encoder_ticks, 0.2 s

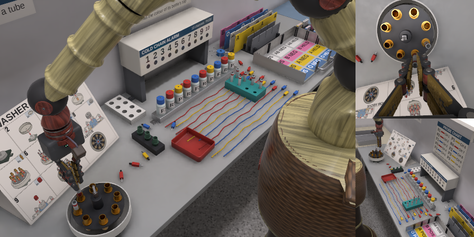R joints -26 41 25 71 0 43 47, 647 303 163, 0 -1 -100, 35 94 -1, 9. Torso joints 411. Base. Camera 175 729 871, 29 -70 -65, -93 -38 0
1750,2509,2333,2855,2045,2542,2582,9,411,0,0,2048

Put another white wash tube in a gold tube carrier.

1751,2533,2341,2844,2045,2520,2581,0,411,0,0,2048
